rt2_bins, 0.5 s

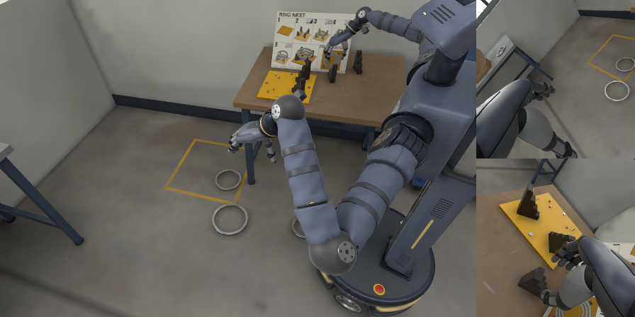R 505 -547 856, 0 0 -100, 82 57 -1, 50, tips 15 14 125, 21 80 126, 4 80 125, -13 80 122, -27 81 109. L 407 373 1023, 0 0 -100, -100 0 0, 96, tips 15 12 123, 21 -106 124, 4 -106 125, -13 -107 122, -28 -104 102. Base. Camera 71 867 1624, 44 -54 -72, -82 -56 -8

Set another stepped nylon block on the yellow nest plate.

0 128 129 103 129 127 126 122 128 128 128 128 128 128 128 128 128 128 128 128 128 128 128 128 128 128 128 128 128 0 128 128 128 128 128 128 128 128 128 128 128 128 128 128 128 128 128 128
